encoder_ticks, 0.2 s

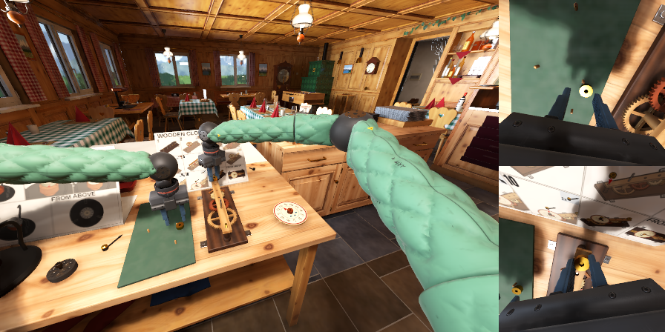R joints 103 15 -103 82 -77 82 -156, 846 81 91, -1 0 -100, 65 -76 0, 25. L joints 113 51 -116 124 97 -76 87, 632 203 54, 0 0 -100, 31 -95 0, 42. Torso joints 508. Base. Camera 154 -7 497, 89 -9 -45, -10 -99 0
3218,2224,873,2983,1177,2982,269,25,3332,2627,733,3461,3155,1182,3039,42,508,0,0,2048

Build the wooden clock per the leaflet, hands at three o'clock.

3216,2224,873,2983,1176,2980,269,0,3329,2616,733,3457,3155,1190,3045,42,506,0,0,2048
